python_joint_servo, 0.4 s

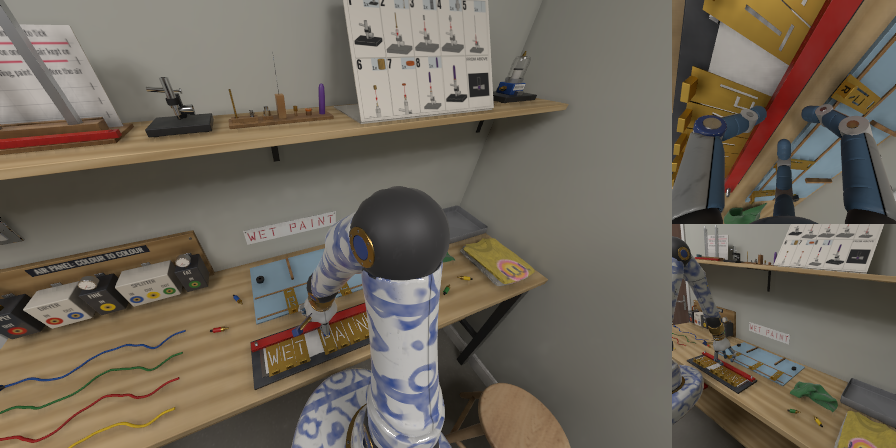R joints 4 12 13 144 -28 11 34, 396 35 902, 26 -1 -96, 96 0 26, 46, tips 0 -31 147, 27 16 147, -26 15 146. Torso joints 540. Base. Camera 21 121 1577, 73 -27 -62, -35 -94 0
arm.servo_j([0.073, 0.206, 0.221, 2.509, -0.482, 0.188, 0.598])
arm.gripper.move(0.046)
arm.move_thumb(0.000, -0.031, 0.147)
arm.move_index(0.027, 0.016, 0.147)
arm.move_middle(-0.026, 0.015, 0.146)
torso.move(0.540)
base.move(0.000, 0.000, 0.000)

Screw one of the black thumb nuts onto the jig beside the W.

arm.servo_j([0.196, 0.210, 0.398, 2.362, -0.336, 0.318, 0.328])
arm.move_thumb(0.000, -0.032, 0.147)
